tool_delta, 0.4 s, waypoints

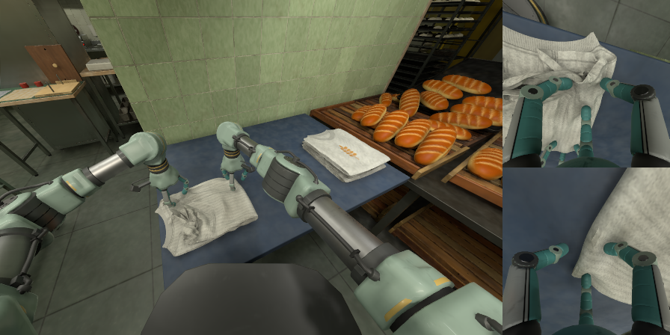R -72 539 504, -1 100 0, -90 0 -44, 61, tips 0 -39 147, 34 19 147, -33 19 146. L -296 518 402, 0 100 0, -94 0 33, 53, tips 0 32 146, 28 -16 146, -33 -19 147. Base. Head 0 42. Camera 561, 0 67 74, 100 0 0

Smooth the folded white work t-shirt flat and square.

R500499503501500500500i500499500m500501500 L513515502500500500500t500500500i500500500m501501500
